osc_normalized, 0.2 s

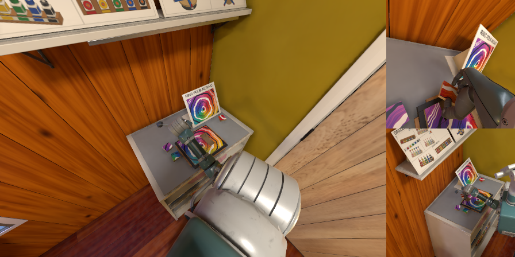R 454 -433 932, 3 -5 -100, 46 -89 6, 22, tips 17 21 107, 17 72 108, 6 44 65, -9 40 58, -21 40 53. Base. Head -53 49. Camera 99 -67 1557, 39 -52 -76, -80 -60 0

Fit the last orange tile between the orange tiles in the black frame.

[-0.278, -0.129, 0.001, -0.016, -0.009, -0.304, 0.85, 0.000, 0.000, 0.000, 0.000, 0.000, 0.000, 0.000, 0.000, 0.000, 0.000, 0.000, 0.000, 0.000, 0.000, 0.000, 0.000, 0.000, 0.000, 0.000, 0.000]
